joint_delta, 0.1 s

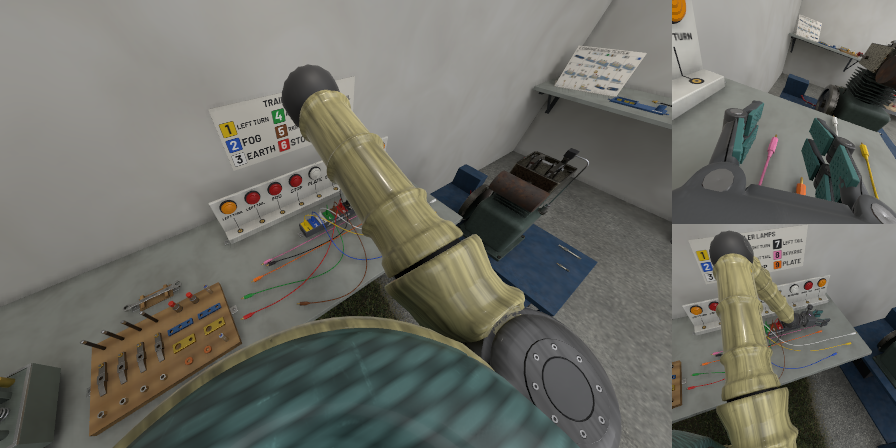R joints 107 -4 -26 100 -105 -42 -2, 726 -628 69, 22 -91 -35, -97 -24 1, 62. Torso joints 700. Base. Head -26 49. Camera 120 -35 746, 59 -29 -75, -44 -90 0

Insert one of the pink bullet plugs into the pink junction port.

R482503499483509493499461 B500500500 E501500
